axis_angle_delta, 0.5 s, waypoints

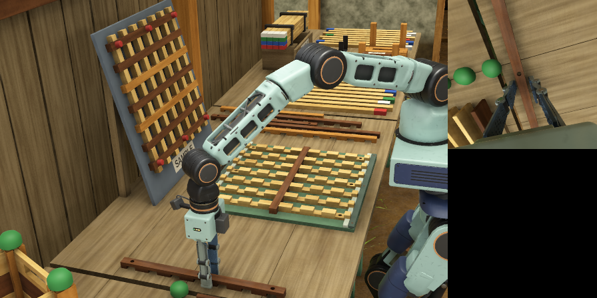R 463 490 25, 0 -1 -100, -1 -100 1, 34. Base. Camera -4 1531 873, 33 -84 -42, -94 -34 -6

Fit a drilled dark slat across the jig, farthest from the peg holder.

position: 0.0 0.0 0.0; gripper: 1.1
base: 0.0 0.0 0.0
